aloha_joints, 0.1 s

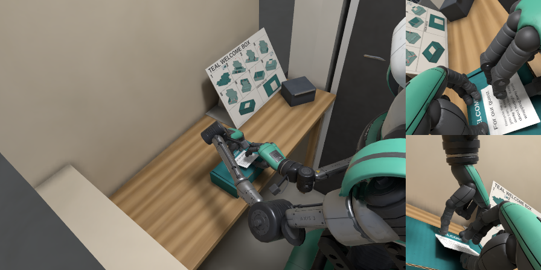R joints 0 8 -53 102 -78 -72 92, 429 -23 89, 70 -14 -70, 64 -32 70, 19, tips 15 29 125, 23 62 126, 7 62 125, -10 40 66, -21 39 60. L joints 44 9 -42 70 62 -76 -56, 498 -31 75, 0 0 -100, -2 100 0, 34, tips 15 -22 124, 24 -71 125, 6 -70 125, -10 -40 66, -21 -40 60. Torso joints 331. Base. Camera 108 590 910, 47 -54 -70, -82 -55 -13
[0.766, 0.159, -0.726, 1.222, 1.090, -1.323, -0.976, 0.35, 0.015, -0.022, 0.124, 0.024, -0.071, 0.125, 0.006, -0.070, 0.125, -0.010, -0.040, 0.066, -0.021, -0.040, 0.060, -0.007, 0.144, -0.925, 1.775, -1.362, -1.265, 1.602, 0.20, 0.015, 0.029, 0.125, 0.023, 0.062, 0.126, 0.007, 0.062, 0.125, -0.010, 0.040, 0.066, -0.021, 0.039, 0.060, 0.331, 0.000, 0.000, 0.000]

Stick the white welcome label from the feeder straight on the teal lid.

[0.761, 0.157, -0.728, 1.207, 1.091, -1.316, -0.987, 0.35, 0.015, -0.023, 0.124, 0.024, -0.071, 0.126, 0.007, -0.070, 0.126, -0.010, -0.040, 0.066, -0.021, -0.040, 0.060, -0.006, 0.144, -0.924, 1.776, -1.359, -1.264, 1.599, 0.20, 0.014, 0.028, 0.124, 0.023, 0.062, 0.126, 0.007, 0.063, 0.125, -0.010, 0.040, 0.066, -0.021, 0.039, 0.060, 0.331, 0.000, 0.000, 0.000]
